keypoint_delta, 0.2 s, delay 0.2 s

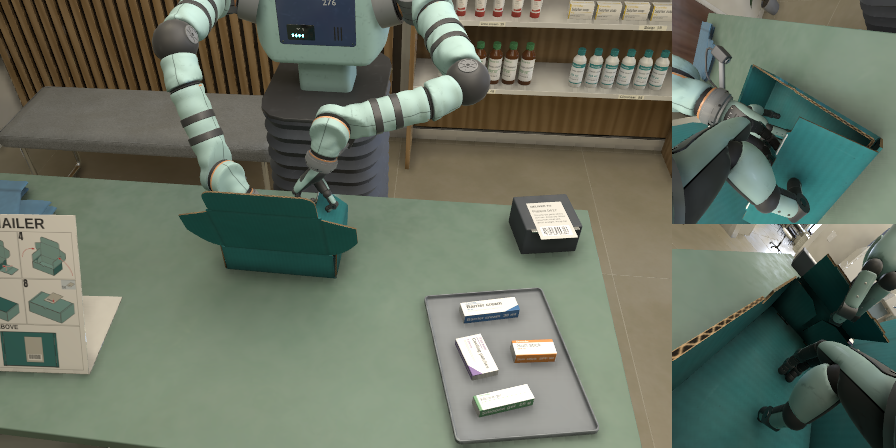R -168 952 1007, 0 100 -4, 97 -1 -25, 45, tips 13 12 104, 18 69 105, 3 68 105. L -72 868 1001, 28 89 -36, 93 -35 -14, 25, tips 13 -13 90, 14 -66 92, 5 -37 62. Base. Camera 967, -3 67 75, 100 4 0

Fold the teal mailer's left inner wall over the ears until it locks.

R500513500516500497487499504t504509499i499500500m500500500 L526482493470516507475503506t500500500i500500500m500500499
